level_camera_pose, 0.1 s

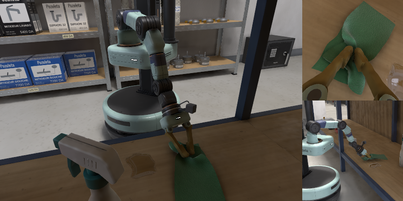R 94 396 429, 29 71 -64, -91 -1 -42, 2. Camera 418, -2 45 89, 100 4 0
R523599357529571436409499458002

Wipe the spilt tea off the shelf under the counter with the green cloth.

R523601358529572437409499458004
